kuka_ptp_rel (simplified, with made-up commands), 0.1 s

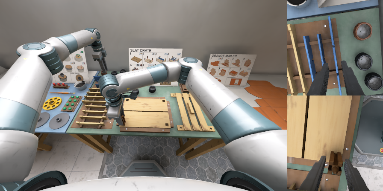R joints 84 -2 -91 113 -96 91 26, 393 127 79, 0 0 -100, -100 3 0, 44. L joints 94 24 -101 42 -81 87 -74, 810 317 123, 0 0 -100, 100 -3 0, 30. Torso joints 685. Base. Head 0 49. Camera 135 2 583, 66 0 -75, 0 -100 0

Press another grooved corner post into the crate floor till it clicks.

R: PTP_REL {A1 0.28, A2 0.00, A3 0.31, A4 0.06, A5 0.37, A6 0.17, A7 0.04}
